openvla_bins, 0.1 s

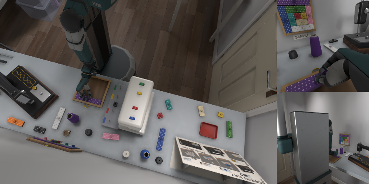R -338 39 1143, 32 84 43, -85 45 -26, 2, tips 16 36 125, 15 61 126, 7 44 67. Base. Camera 1141, 5 -33 -94

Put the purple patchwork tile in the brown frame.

128 128 128 128 128 128 0 128 124 129 128 132 129 128 128 128 128 128 128
